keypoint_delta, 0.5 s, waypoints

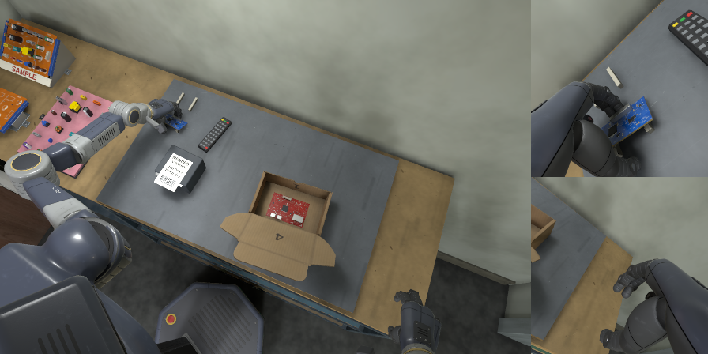R 296 816 1, 6 99 12, 39 -14 91, 52, tips 15 13 125, 24 80 125, 7 80 125, -10 41 66, -22 39 60. L -341 1061 646, 1 100 2, -52 2 -85, 64, tips 15 -7 124, 24 -86 125, 6 -86 125, -10 -41 66, -21 -39 59. Base. Camera 1949, 0 93 38, 100 0 0

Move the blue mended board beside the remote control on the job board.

R500500500502499504498500496t500500500i500500500m500500500r500500500l500500500 L498499496502499503497499495t501500500i500500500r500501500l500500500 B500500500
